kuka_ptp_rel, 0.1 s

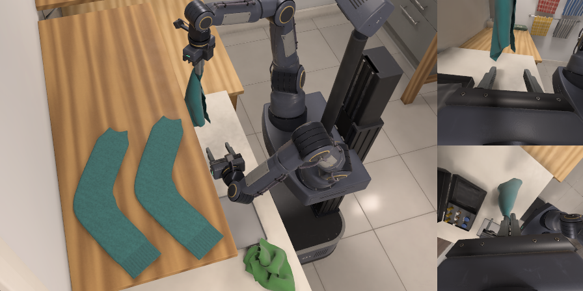R joints -48 21 -33 60 -8 107 67, 435 -149 389, 0 0 -100, -80 -60 0, 2. L joints -9 32 -17 115 73 71 -145, 417 22 160, 4 -97 -24, -100 -4 0, 60. Torso joints 463. Base. Camera 724 866 1466, -20 -54 -82, -95 30 3

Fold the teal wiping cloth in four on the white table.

R: GRIP(0.3)
